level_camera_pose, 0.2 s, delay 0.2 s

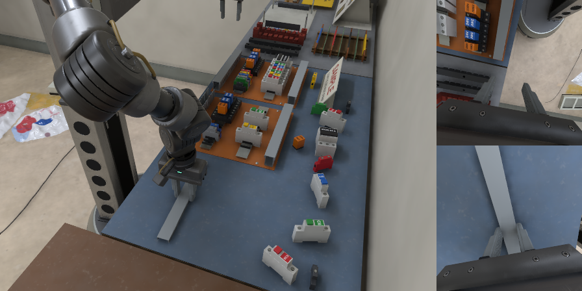R -84 697 600, -1 100 0, -95 -1 30, 30. L 54 539 1419, 0 100 0, -94 0 34, 56. Base. Camera 712, 0 66 75, 100 -1 0
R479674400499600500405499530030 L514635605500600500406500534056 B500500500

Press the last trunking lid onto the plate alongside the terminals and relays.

R479671401500600500405499530018
